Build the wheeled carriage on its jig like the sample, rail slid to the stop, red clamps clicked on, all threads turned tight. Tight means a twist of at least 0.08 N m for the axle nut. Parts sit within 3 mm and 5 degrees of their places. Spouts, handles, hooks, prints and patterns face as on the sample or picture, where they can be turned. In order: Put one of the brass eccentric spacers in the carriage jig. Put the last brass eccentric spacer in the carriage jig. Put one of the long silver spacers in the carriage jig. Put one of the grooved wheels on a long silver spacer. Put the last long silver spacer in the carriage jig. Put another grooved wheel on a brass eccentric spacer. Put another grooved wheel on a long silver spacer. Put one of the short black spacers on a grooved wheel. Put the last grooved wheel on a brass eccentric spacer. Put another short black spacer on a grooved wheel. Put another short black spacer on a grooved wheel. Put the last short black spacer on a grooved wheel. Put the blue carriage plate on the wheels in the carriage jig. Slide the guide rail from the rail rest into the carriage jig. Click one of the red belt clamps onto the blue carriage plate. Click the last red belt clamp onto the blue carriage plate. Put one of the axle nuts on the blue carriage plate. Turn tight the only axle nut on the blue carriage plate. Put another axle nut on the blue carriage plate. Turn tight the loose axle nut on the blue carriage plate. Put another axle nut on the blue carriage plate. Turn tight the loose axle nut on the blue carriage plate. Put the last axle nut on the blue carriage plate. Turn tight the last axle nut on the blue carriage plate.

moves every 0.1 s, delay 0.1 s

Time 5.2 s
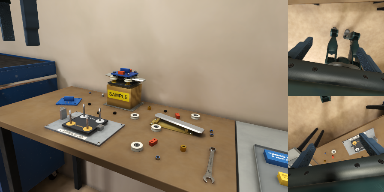C519 R438510345500600499422500563110e488464289 L391513375500600499578499437110e324475408

hold
B503500502
B512500506
B525499513
B538499519
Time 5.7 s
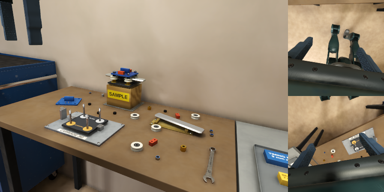C519 R439509348500600500422500562110e489464291 L391513377500600499578499438110e325475409

B548499524
B556500528
B561500532
B565500534
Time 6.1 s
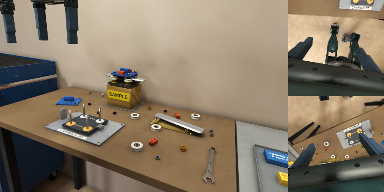C519 R448510370500600499417500556110e500464314 L398513395500600499583499444110e329475420

B566500534
B564500533
B560499531
B554499528
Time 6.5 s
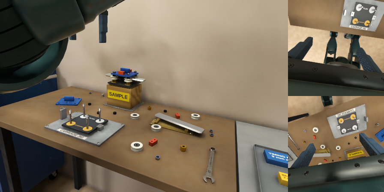C519 R457510399500600499412500547110e514464349 L405513419500600499588499453110e333475437

B545499523
B535500518
B523500512
B510500506
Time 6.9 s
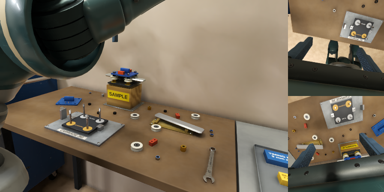C519 R462510419500600499409500542110e522464374 L408513435500600499591499458110e335475450

hold
hold
hold
hold
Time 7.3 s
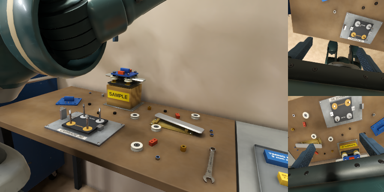C519 R461510419500600499409500541110e523464378 L408513436500600499591499459110e335475451

hold
hold
R508507496500504500460 L500510502500494500460
R518516493500509500460 L500521505500488500460
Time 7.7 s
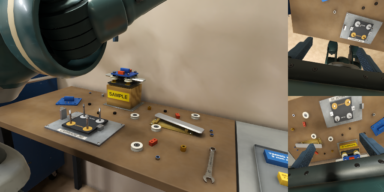C519 R462510419500600499409500541110e523464378 L408513436500600499591499460110e335475451

R529526489500513500460 L501529507500485500460
R536532486500516500460 L501531508500483500460
R540534484500518500460 L500533508500482500460
R540535483500519500460e526521463 L500533508500482500460
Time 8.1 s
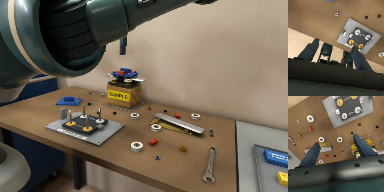C519 R474521414500600500419500559078e532471369 L408526439500600499598500482075e334480452

R540535484500519500460e523521461 L501533509500482500460e498510502
R540535484500519500464e520523461 L501533509500481500465
R540536484500519500500e517524460 L501533509500481500500
R539536483500518500500 L500533508500482500500
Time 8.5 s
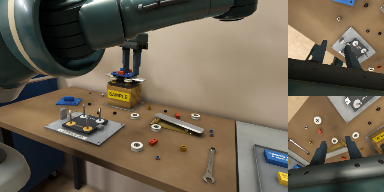C519 R491537406500600500439500579042e542480353 L408540443500600499600500510039e333485453

R539535484500518500500 L500532508501482500500
R540535484500519500500 L500533508501482500500
R540535484500519500500 L501533509500482500500
R540536484500519500500 L501533509500482500500
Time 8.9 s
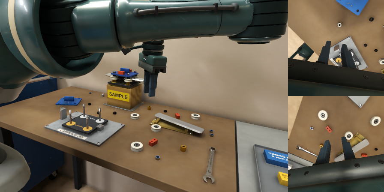C519 R508552398499600500463500593028e545491335 L408555446500600499593500536027e334491454

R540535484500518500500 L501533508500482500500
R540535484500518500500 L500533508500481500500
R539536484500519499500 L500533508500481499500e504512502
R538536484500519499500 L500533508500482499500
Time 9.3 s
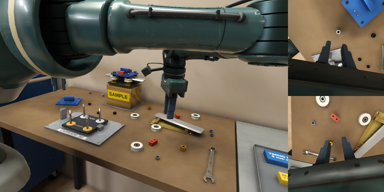C519 R524567391499600500490500599028e544498320 L409569450500600499580501560027e335498455

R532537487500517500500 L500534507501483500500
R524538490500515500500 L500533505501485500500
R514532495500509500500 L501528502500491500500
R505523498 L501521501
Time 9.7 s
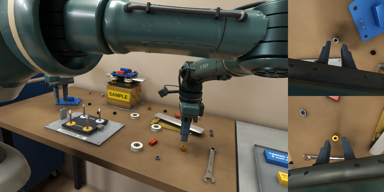C519 R536583385499600500514500599028e543501315 L409583452500600500564500577027e337504456

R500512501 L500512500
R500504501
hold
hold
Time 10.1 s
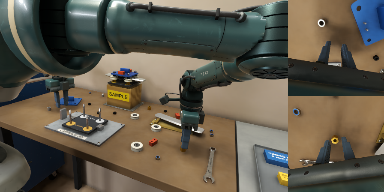C519 R537587385499600500514500599028e543501316 L409588452500600499563501577027e338507456

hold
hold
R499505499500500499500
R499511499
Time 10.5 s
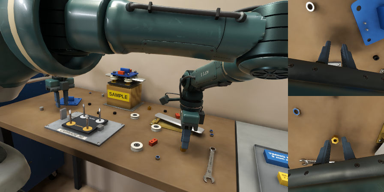C519 R537588385499600500514500599028e543501316 L409587452500600499564501577027e338507456

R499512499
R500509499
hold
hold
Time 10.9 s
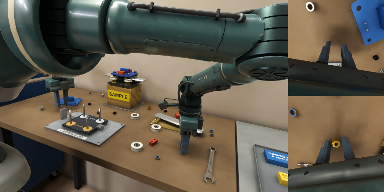C519 R536592384499600500514500599028e544502318 L409587452500600499564501577027e338507456

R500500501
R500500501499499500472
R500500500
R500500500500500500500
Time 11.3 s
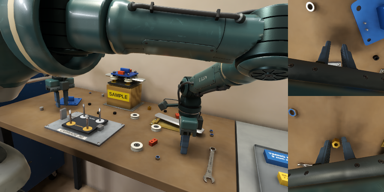C519 R536592384499600499513501599028e544502318 L409587452500600499564500577027e338507456

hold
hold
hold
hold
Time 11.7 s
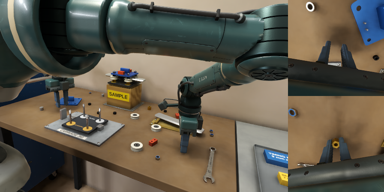C519 R536592384499600500514501599016e544502318 L409587452500600499564501577027e338507456

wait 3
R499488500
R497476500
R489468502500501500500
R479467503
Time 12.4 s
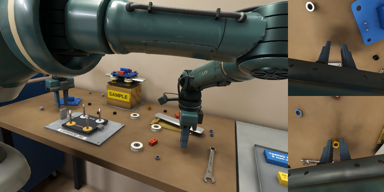C519 R535586385500600500514500599016e543501316 L409587452500600499564501577027e338507456

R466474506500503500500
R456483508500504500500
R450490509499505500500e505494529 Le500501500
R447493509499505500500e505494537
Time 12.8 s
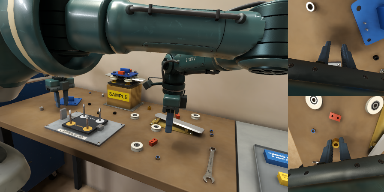C519 R520576388500600500519500598016e544500318 L409587452500600499564501577027e338507456

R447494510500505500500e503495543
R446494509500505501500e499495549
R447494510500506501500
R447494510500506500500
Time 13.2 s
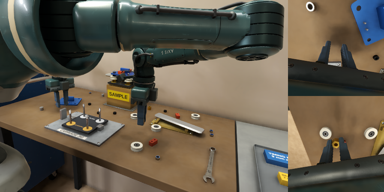C519 R498573393500600499526501597016e546498336 L409587452500600499564501577027e338507456

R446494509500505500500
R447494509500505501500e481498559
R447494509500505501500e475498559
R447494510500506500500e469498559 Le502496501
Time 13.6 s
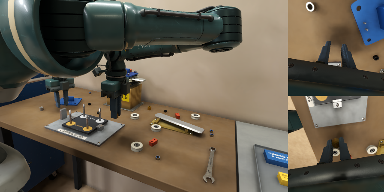C519 R475570398500600499533501594016e541497361 L409588452500600499564501577027e338507456

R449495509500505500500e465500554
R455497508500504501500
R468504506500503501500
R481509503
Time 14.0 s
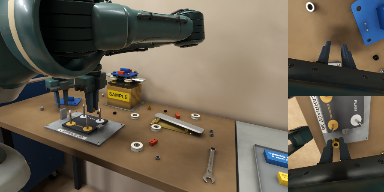C519 R455569402500600499539501592016e528497385 L409587452500600499564501577027e338506456

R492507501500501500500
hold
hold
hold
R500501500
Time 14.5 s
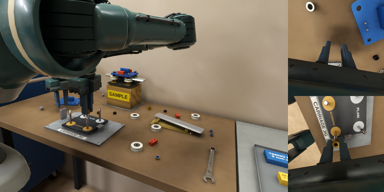C519 R452571403500600499541501591016e524499390 L409587452500600499564501577027e338506456

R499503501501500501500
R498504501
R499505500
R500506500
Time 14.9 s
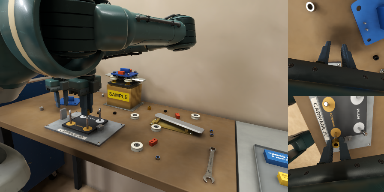C519 R451572403499600500541501591016e524500390 L409587452500600499564501577027e338506456

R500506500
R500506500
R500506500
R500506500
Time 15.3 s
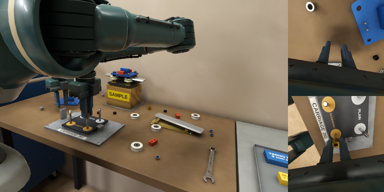C519 R451575403499600500541501591016e524501390 L409587452500600499564501577027e338506456

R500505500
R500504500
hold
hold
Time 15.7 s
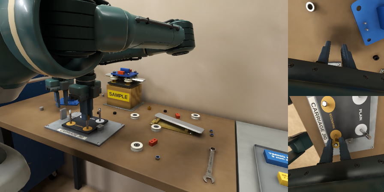C519 R451577403499600500541501591016e524503390 L409587452500600499564501577027e338506456

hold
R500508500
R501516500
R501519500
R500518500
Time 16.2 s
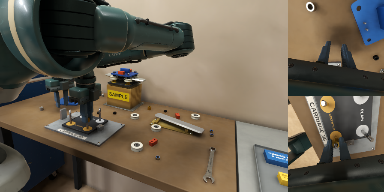C519 R451580403499600499541501591016e524505390 L409587452500600499564501577027e338506456

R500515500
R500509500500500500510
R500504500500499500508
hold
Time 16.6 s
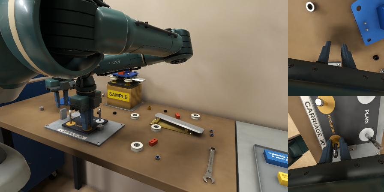C519 R451586403499600500541501591021e523509390 L409587452500600499564501577027e338506456

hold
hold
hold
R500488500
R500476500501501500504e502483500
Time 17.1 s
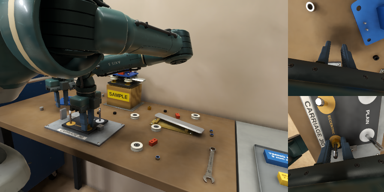C519 R451586403499600499540501592024e523509390 L409587452500600499564501577027e338506456

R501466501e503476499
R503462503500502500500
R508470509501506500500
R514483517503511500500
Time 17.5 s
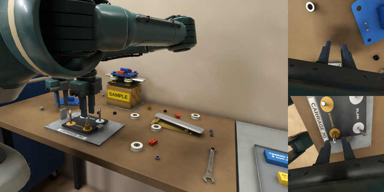C519 R452572404499600501542500591028e525500389 L409588452500600499564501577027e338506456

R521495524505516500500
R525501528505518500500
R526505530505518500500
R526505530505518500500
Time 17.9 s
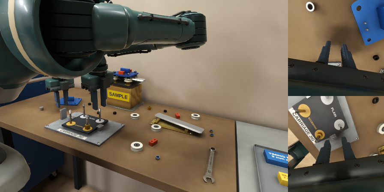C519 R462570414500600507562494578028e530498383 L409587452500600499564501577027e338506456

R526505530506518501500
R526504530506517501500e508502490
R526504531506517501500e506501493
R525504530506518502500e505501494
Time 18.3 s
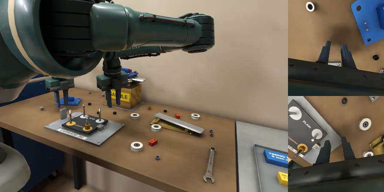C519 R473572426502599514580489559028e533500378 L409587452500600499564500577027e338506456

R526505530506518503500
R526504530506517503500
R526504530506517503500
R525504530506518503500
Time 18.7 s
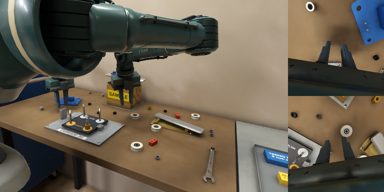C519 R485574439503597522593489535028e535501376 L409587452500600499564501577027e338506456

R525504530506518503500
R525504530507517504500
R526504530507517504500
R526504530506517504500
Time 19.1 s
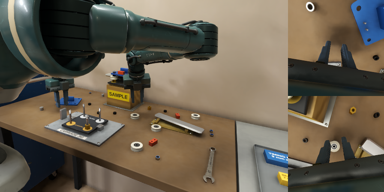C519 R496576451505595530599492508028e535504375 L409587452500600499564500577027e338506456

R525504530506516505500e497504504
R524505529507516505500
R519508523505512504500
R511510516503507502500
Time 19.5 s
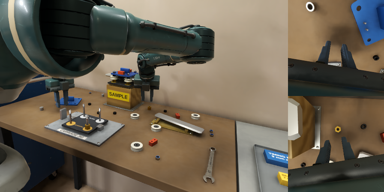C519 R507578463507593536599499484028e534507377 L409587452500600499564501577027e338506456

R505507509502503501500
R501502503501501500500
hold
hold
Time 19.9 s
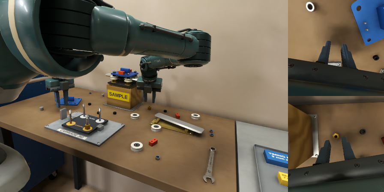C519 R509581466508592538598500480028e533509378 L409587452500600499564501577027e338506456

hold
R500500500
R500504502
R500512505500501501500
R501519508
